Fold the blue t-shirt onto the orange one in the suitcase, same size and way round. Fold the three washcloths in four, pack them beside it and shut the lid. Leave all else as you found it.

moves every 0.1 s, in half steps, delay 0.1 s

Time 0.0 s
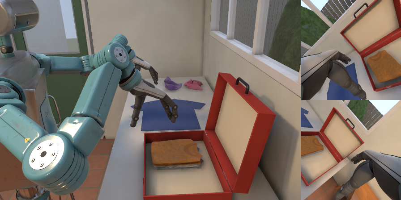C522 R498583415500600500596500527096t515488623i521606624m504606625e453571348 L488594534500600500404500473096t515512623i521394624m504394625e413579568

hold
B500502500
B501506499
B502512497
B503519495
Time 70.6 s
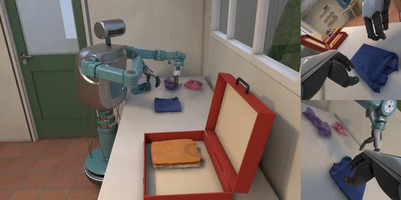C522 R498652690500600500598500520029t515525624i521569626m504569625e463612612 L542652690500600500524500597029t515475624i521431625m504431625e516613773

B494528467
B497516481
hold
hold
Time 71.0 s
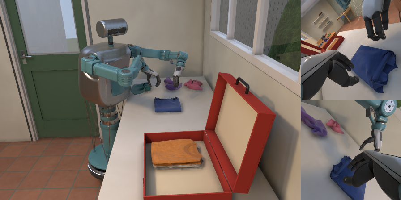C522 R499652693500600500600500509029t515525624i521569626m504569625e456612619 L542652688500600500535500594029t515475624i521431625m504431625e526613774

hold
hold
hold
hold
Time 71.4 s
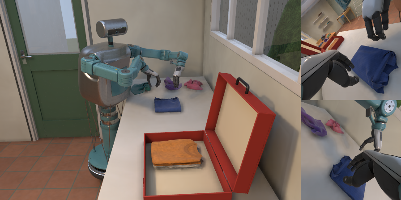C522 R499652692500600500600500509029t515525624i521569626m504569625e456612619 L542652688500600500534500594029t515475624i521431625m504431625e525613774

R501500502500508500500t500499500i500501500 L500504503
R504500502499516498500t500498500m500501500 L500510506498500501500t500501500i500499500m500499500
R505502503499522496500 L502514509496502501500
R505504503499524496500i500501500m500502500 L502516509t500502500i500498500m500498500
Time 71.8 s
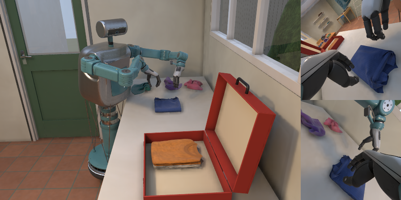C522 R499652693501600500600499502030t515524624i521569626m504569625e457612621 L542653688499600499535501594030t515476624i521431625m504431625e525614775

R504506505500526497500 L502518509497500500500i500499500
R504506505500528497500t501498500i500502500m500502500 L501518510497500503500i500499500
R505508503497530497500e515490530 L502518512497502503500i500499500m500499500
R507512505497530497500t500498500i500502500e517478533 L502520512496502501500t501502500i500498500m500499500
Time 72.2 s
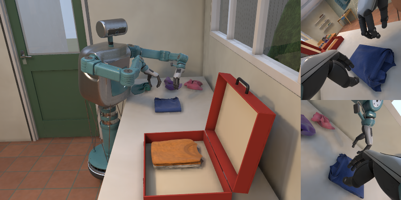C522 R500653693503600500598497482033t515523624i521571626m504571625e460613627 L542657690498600497535504594033t514477624i521429625m504429625e524616777

R508514503499532496500m500501500e516486534 L502520512496502501500m500499500
R507516505499534496500t500498500i500502500m500502500 L500522513496502501500m500498500
R508516503499534496500 L502522512496502501500t500501500i500499500
R507518505499532496500t500498500 L502522512496500501500t500502500i500499500m500498500
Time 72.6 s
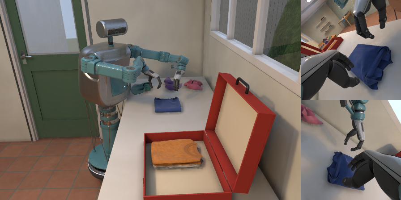C522 R502656694505600497591494459037t515521624i521573626m504573625e463613635 L542661693498600494537507593036t515479624i521427625m504427625e523619780

R507518505499532496500i500501500 L502522512496500501500i500499500
R507520505496532495500m500501500 L500520513497502503500i500499500m500499500
R507526505496530495500t500499500 L502520512497502503500i500499500
R507530505496528495500t500499500i500501500m500501500e503510537 L502518512496502501500t500501500i500498500m500499500
